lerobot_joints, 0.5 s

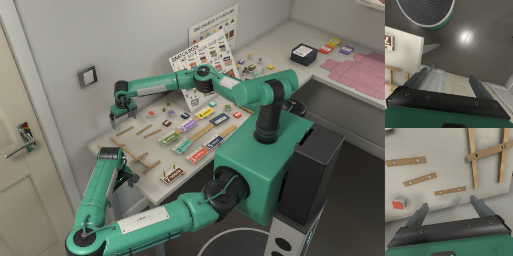R joints 93 2 -107 45 -84 74 -125, 796 -24 862, 16 -4 -99, 21 98 0, 106. L joints 109 67 -111 124 -85 83 -125, 462 321 912, -1 -1 -100, 0 100 -1, 106. Torso joints 556. Base. Camera -286 839 2055, 45 -58 -68, -79 -61 0
{"right_j1.pos": 92.8, "right_j2.pos": 1.8, "right_j3.pos": -107.4, "right_j4.pos": 44.7, "right_j5.pos": -83.7, "right_j6.pos": 74.3, "right_j7.pos": -124.7, "right_grip.pos": 97, "left_j1.pos": 109.4, "left_j2.pos": 67.5, "left_j3.pos": -111.5, "left_j4.pos": 124.4, "left_j5.pos": -85.3, "left_j6.pos": 82.7, "left_j7.pos": -124.5, "left_grip.pos": 97, "t1.pos": 556.4, "forward.pos": 0.0, "left.pos": 0.0, "turn_left.pos": 0.0}

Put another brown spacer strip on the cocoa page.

{"right_j1.pos": 90.6, "right_j2.pos": 0.5, "right_j3.pos": -107.9, "right_j4.pos": 42.5, "right_j5.pos": -84.5, "right_j6.pos": 72.7, "right_j7.pos": -125.0, "right_grip.pos": 97, "left_j1.pos": 109.4, "left_j2.pos": 67.4, "left_j3.pos": -111.5, "left_j4.pos": 124.3, "left_j5.pos": -85.3, "left_j6.pos": 82.7, "left_j7.pos": -124.6, "left_grip.pos": 97, "t1.pos": 556.3, "forward.pos": 0.1, "left.pos": 0.1, "turn_left.pos": 0.0}
